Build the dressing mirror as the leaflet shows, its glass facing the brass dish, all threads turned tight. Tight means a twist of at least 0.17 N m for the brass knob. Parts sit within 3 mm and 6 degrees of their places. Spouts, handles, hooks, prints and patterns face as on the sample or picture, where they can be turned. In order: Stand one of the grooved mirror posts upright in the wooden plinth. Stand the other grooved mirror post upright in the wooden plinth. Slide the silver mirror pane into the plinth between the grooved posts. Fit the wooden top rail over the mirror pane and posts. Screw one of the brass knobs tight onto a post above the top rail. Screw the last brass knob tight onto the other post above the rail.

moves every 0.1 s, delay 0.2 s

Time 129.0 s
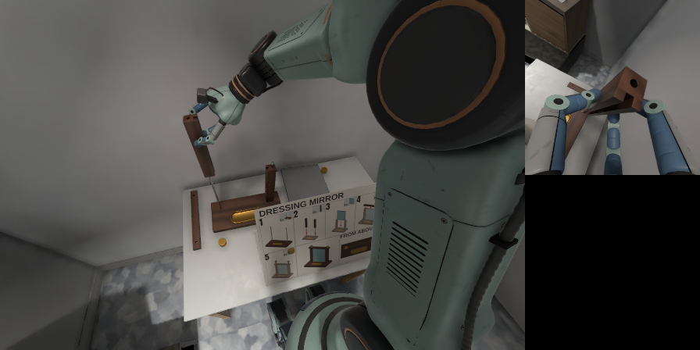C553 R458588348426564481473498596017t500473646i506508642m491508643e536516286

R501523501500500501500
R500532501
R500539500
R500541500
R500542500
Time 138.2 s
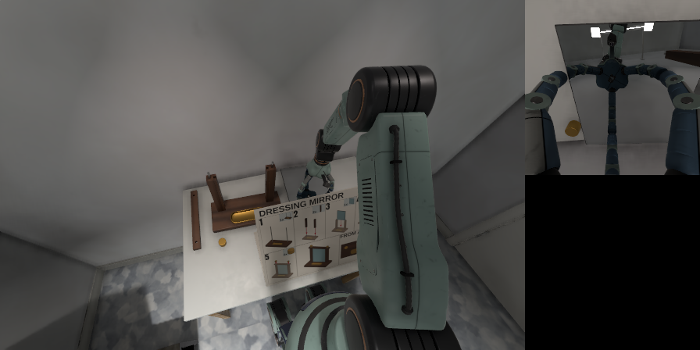C553 R556681376499600499406499534142t500422647i569541646m431539646e551548325

hold
Ri496495502
Rm503499502
hold
Rt500499500
R500503499
Ri496496502
R500502499
R500498499m504499501
R500493499
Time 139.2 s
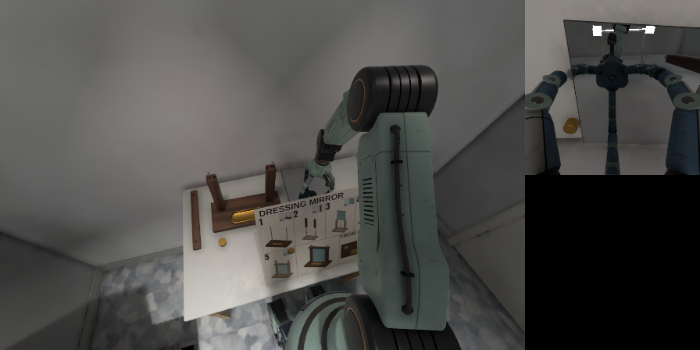C553 R556681375499600499405499531140t500422647i567538647m432539647e551548325

R500489500m502499500
R500487500500502500500i502502499m498500499
R500492500500511500500i503503499
R500497500500524500500
R500500501500539500500
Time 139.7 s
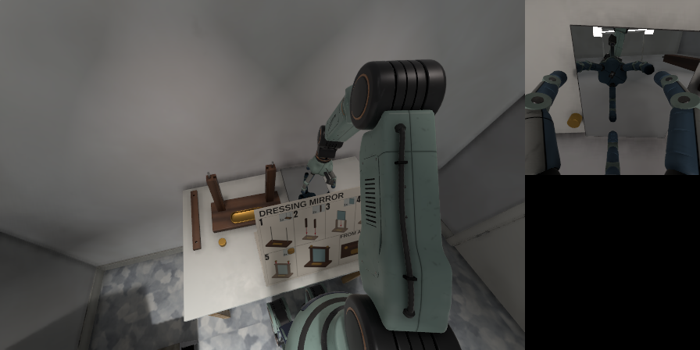C553 R556676375500600499409500541138t500422647i567538647m434539647e551545323

R500500501500549500500i501501499
R500500500500555500500
R500500500500556500500
R500500500500557500500
R500500500500556500500
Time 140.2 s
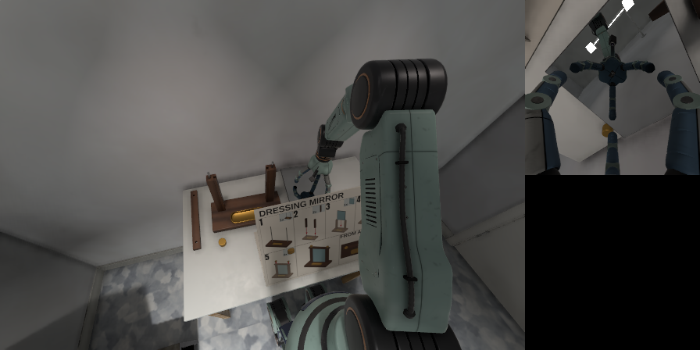C553 R556676375500600499480501598140t500421647i568539647m433539647e551545323

R500500500500556500500
R500500500500554500500
R500501500500545500500
R499501499500532500500
R496500496501517500500
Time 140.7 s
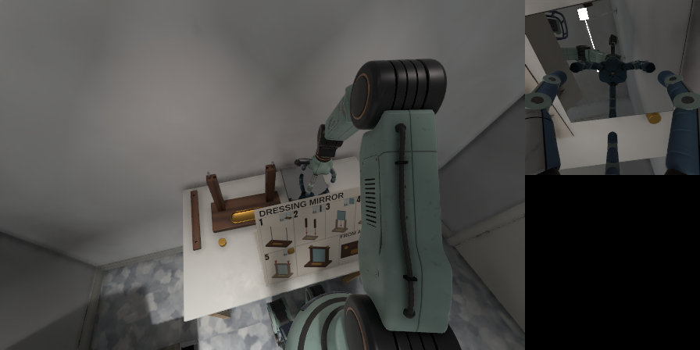C553 R556676375500600499562501578140t500421647i568539646m433539647e551545323

R490500492501506499500
R482500487502501499500
R476501482502500498500
R472501479502500498500
R473501480502500498500
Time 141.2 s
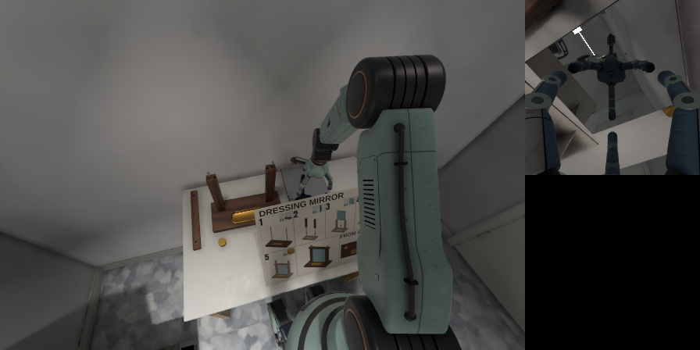C553 R548677369502600502574497567140t500421647i568539646m433539647e547542320

R478504484
R485507489501499499500
R493510495
R498511498
R502509500
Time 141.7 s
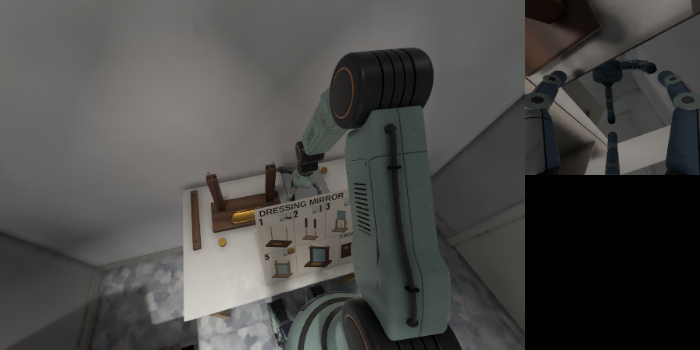C553 R539679363505600504573494568140t500421647i568539646m433539647e540540319

R505507500
R507504499500496500500m499500500
R509503498500491500500
R511503497500488501500i498500501
R511502496500487501500t500501500i497500501
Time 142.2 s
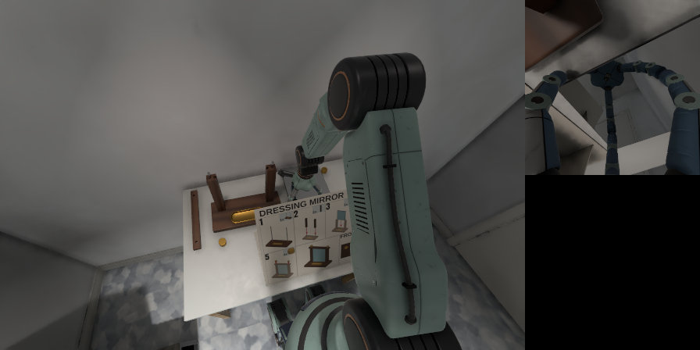C553 R543682362505600504567493574142t500421646i570539646m431539646e541542320

R512502496499487501500t500502500i497500501m502501500
R512502496499486501500i497499502m503501501
R511502496500486500500i496499502
R511502497500486500500i496497502
R512502497499485501500t500501501i496497501m504500501
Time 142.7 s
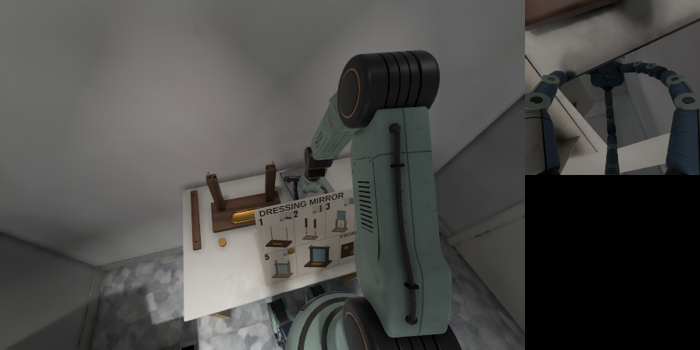C553 R547682361504600506550493586142t500422646i569541646m431539646e545541319

R511502497499486501500i495496501
R508502498499490500500t500502501
R506502499499492500500
Ri496497502m504499502
Ri496496502
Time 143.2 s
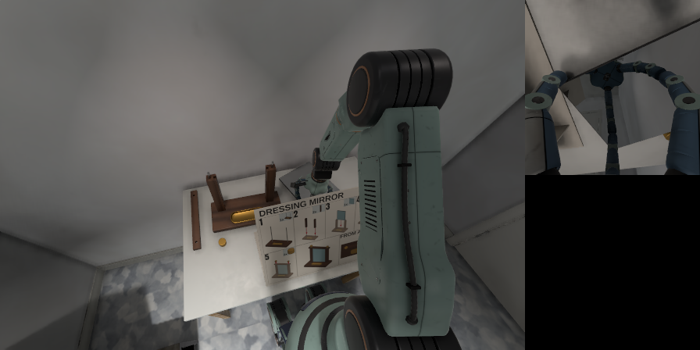C553 R552682360502600506532493595142t500422647i568540646m432540646e548540319

hold
R501503500
Ri496496502m504498501
hold
Ri496496502
hold
Ri496496502m504498501
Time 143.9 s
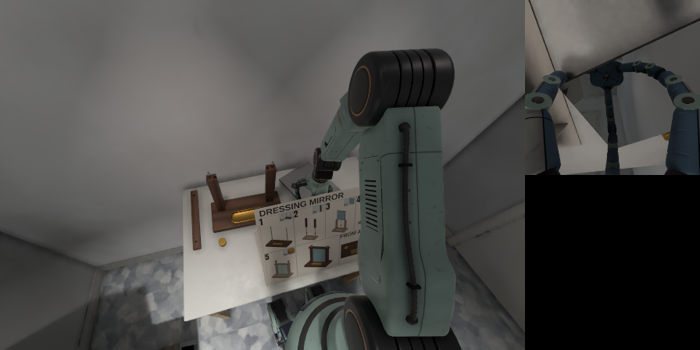C553 R552682360502600507531493595141t500422647i568539646m432540646e548540319

R502503500499497500500
R505503500499494500500
R509503500499490500500
R511503500498487500500t500503501i496496502m504498502
R512503501498486500500
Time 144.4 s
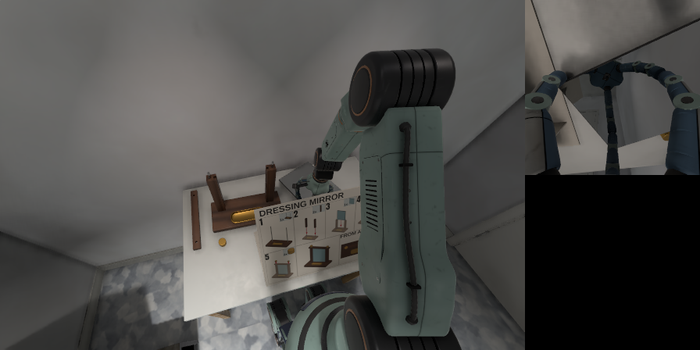C553 R553682360502600507526493596141t500421646i568539647m433539646e549540319

R513503502499485500500i495496502m504497502
R513503502499484500500
R513503503499484500500
R513503504499483500500
R512503505499484500500t500504500
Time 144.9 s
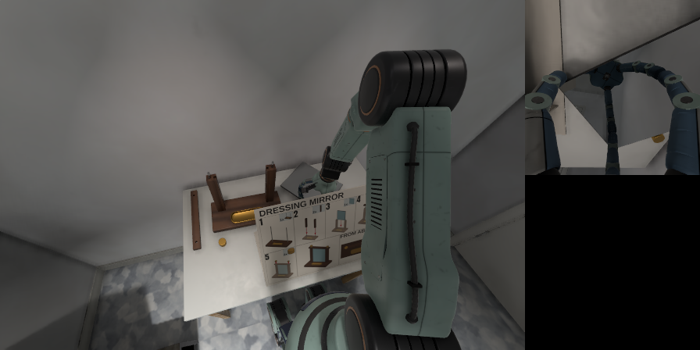C553 R559682361500600507501493600141t500421647i568539647m433539647e553541320

R509503504499487500500m504497501
R506503503499491500500t500504501
hold
R502503501498498499500
hold
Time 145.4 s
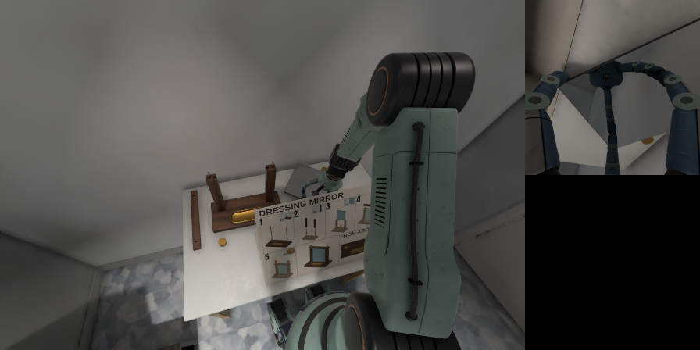C553 R564682363497600507480492598141t500421646i568539647m432539646e556541320

R501503500m504497502
hold
hold
R502503502499495500500
R504503504499490500500t500504502
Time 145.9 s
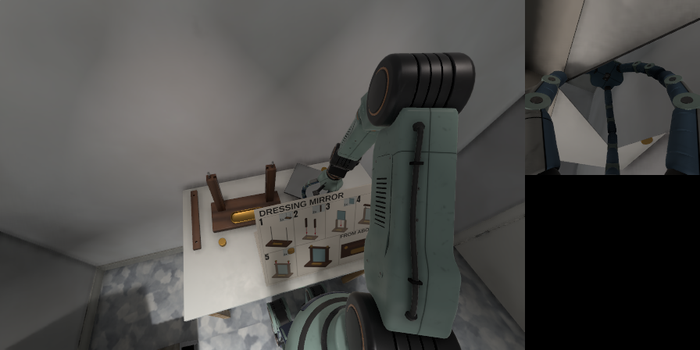C553 R564682363498600507479493598141t500422646i568539647m432539647e556542320

R506503506499486499500
R506501507499485499500i496496501
R504495504499490499500t500505501
R502488500m504499501
R500483499i501500500m500501500
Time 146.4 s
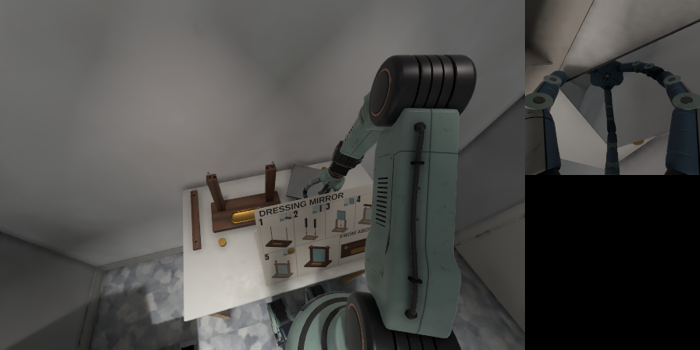C553 R566681365497600506461493592135t500423647i565537647m435537648e557542320

R500484499499499500500t500499500i503503499m497502499
R500492499t500497499i503503499
Rt500496499
R500500500
Ri501501500
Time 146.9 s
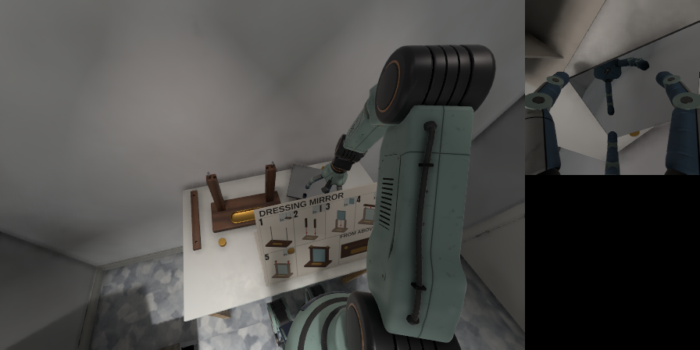C553 R566675364497600505460494591138t500423647i566538647m433538647e557538317

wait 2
R500493500501500500500t500507500i495497500m504498500
R500486500502499500500t500513500i490494500m509495500
R503482503501495502500i491494500m509495500
R507483507500490505500t500507499i491495499m509495499
R512488510499487508500t500504500i491495500m509495500
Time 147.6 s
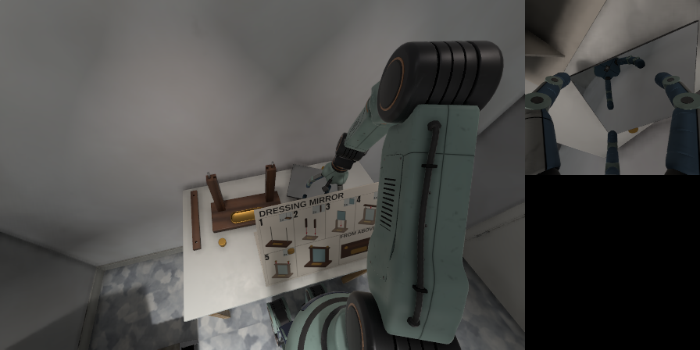C553 R566670365495600507457492590119t500433647i559534647m441534647e557535314

R515493511499485510500t500504500i490494500m509495500
R517497509500485511500t500506500i490494500m510494500
R517499507501486512500t500508500i490494500m510494500
R517500505503487512500t500508500i490494500m510494500
R517500503504487512500t500508500i490494500m510494500
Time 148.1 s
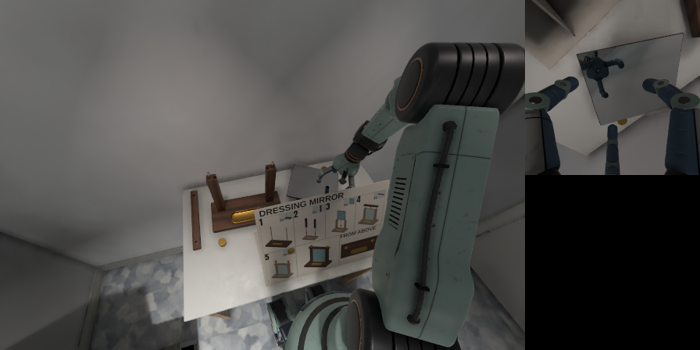C553 R572666369478598503439484578095t500440647i546526647m454527647e567539316

R516501501506488513500t500508500i490494500m510494500
R516502500507489513500t500508500i489494500m511494500
R516503500508490513500t500511500i489494500m511494500
R514503499509490512500t500512500i494497500m509495500
R513505497510491512500t500512500i495497500
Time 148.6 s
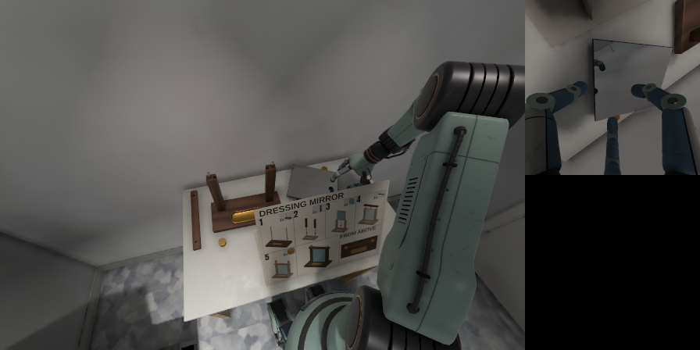C553 R581666371452588506430458558059t500455647i529517647m471517647e580546318

R512506496511492512500t500512500i497498500
R510509497512492512500t500503499i495497498m505497498
R507512498512492512500t500511496i484491493m516491493
R503514499512493512500t500504499i495497498m505497498
R500514499513493511500t500512497i488493495m512493495
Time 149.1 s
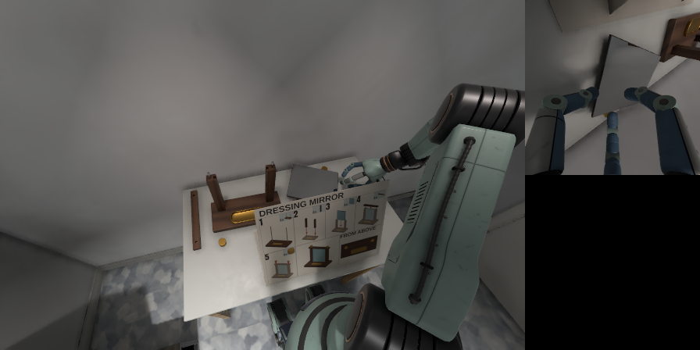C553 R586669370434574513434435538039t500469646i522513646m478513646e592557319

R499514499513494510500t500498502i505503503m495503503
R498512500512495509500t500497502i509505504m491505504
R498508500507497506500m489506504
R499503500503499502500
hold
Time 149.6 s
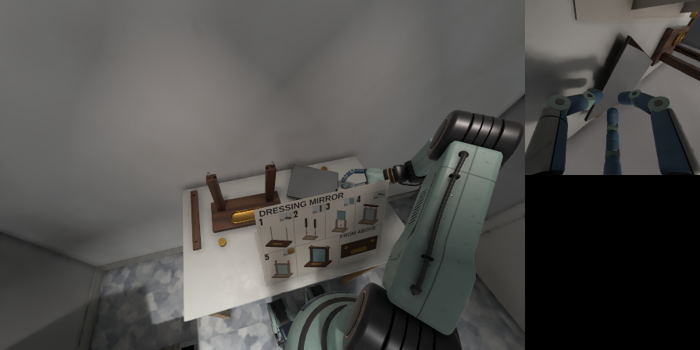C553 R586675370420557520445418514034t500473646i521512646m479512646e600570321

hold
hold
R495509502
R489517503
R486515503
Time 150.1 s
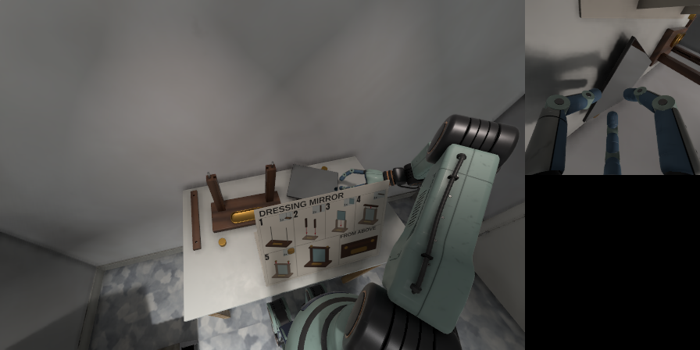C553 R586676370420556520445417513038t500473646i523513647m477513647e600571322

R487508503
R487504503
R487502503
R490500503
R494500502
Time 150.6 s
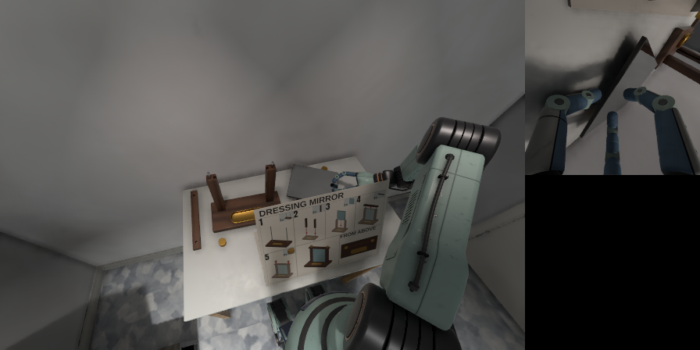C553 R578681372420556520445417513038t500473646i523513647m477513647e596573324

R497500501
hold
hold
Rt500504500i496498500m504498500
hold
Rt500504500i495497500m505497500
